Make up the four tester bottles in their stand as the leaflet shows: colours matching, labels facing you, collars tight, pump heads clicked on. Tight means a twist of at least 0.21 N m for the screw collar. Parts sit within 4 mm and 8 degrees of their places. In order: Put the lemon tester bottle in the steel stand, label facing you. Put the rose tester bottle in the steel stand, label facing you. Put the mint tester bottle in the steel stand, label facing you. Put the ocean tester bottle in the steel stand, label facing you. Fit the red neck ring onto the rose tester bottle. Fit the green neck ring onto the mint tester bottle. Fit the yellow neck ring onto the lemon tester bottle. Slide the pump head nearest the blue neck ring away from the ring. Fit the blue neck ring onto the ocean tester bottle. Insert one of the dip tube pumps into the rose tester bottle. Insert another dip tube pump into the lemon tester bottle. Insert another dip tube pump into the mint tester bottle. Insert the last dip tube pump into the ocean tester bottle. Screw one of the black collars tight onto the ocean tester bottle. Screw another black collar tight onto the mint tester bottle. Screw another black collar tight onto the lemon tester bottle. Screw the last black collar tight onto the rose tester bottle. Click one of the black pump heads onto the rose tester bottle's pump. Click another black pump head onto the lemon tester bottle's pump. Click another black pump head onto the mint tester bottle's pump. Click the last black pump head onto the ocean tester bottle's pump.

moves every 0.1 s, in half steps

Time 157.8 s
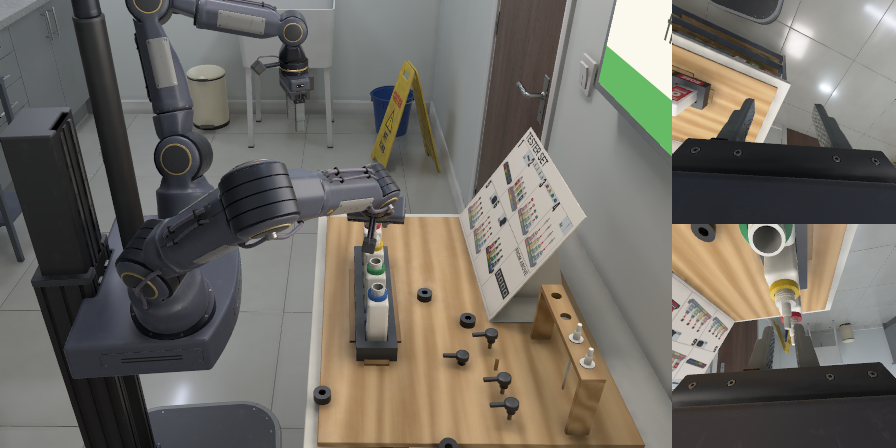C533 R519678532509573567401500513023e470606434 L471657612500600500468500595067e395582604

R575466432502530500500
R582484427502532500500
R584496426502532500500
R582500427502532500500
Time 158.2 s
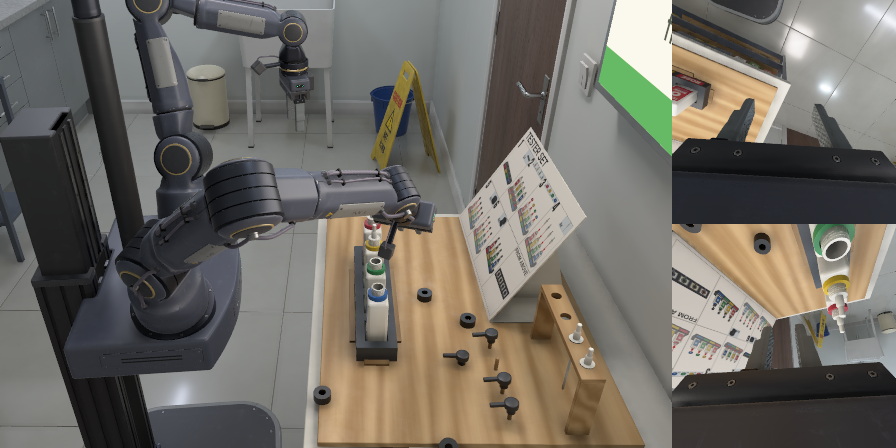C533 R536673517524572565406500535026e466605431 L471657612500600500468500595067e395582604

R584502425502532498500
R584502425502532498500
R583500423500532498500
R583500423500532498500
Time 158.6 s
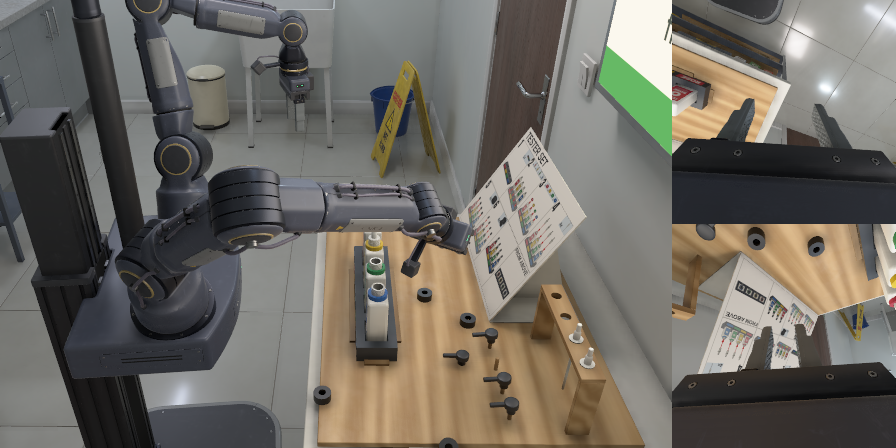C533 R555674502539572558417500555026e468607430 L471657612500600500468500595067e395582604

R584500425502532498500
R584500425502532500500
R582500425500532498500
R582500425500532498500
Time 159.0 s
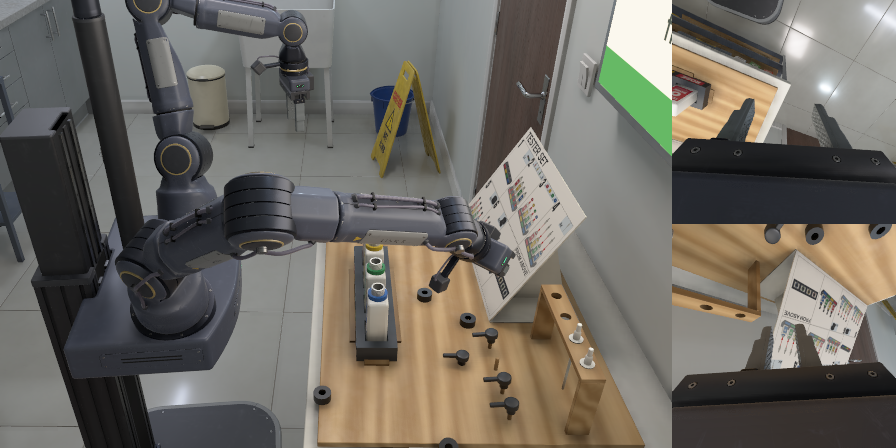C533 R573674486551571548431500573026e472610431 L471657612500600500468500595067e395582604

R582500423502532498500
R583500421502532498500
R580502423500530498500
R578504426500530498500
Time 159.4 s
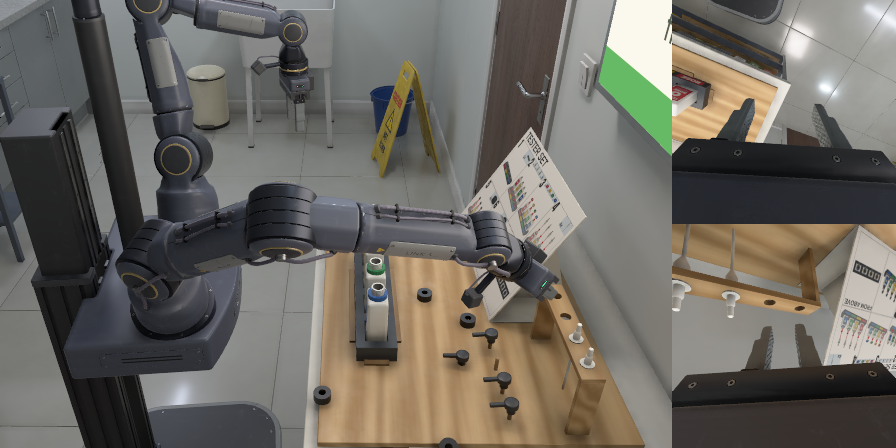C533 R591675469561570536450500586026e479616435 L471657612500600500468500595067e395582604

R566514437500530498500
R553526450500526498500
R529526473500514498500
R510522488
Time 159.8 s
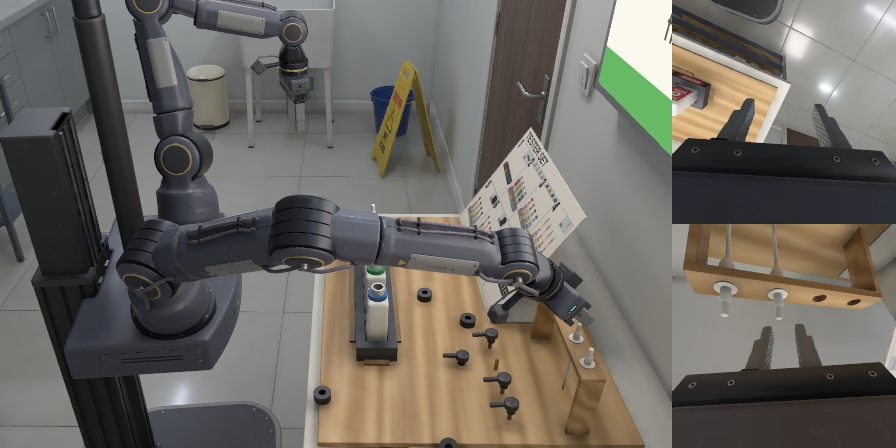C533 R602680459567570525465500593026e486623439 L471657612500600500468500595067e395583604

R499510496
R496504501
hold
hold
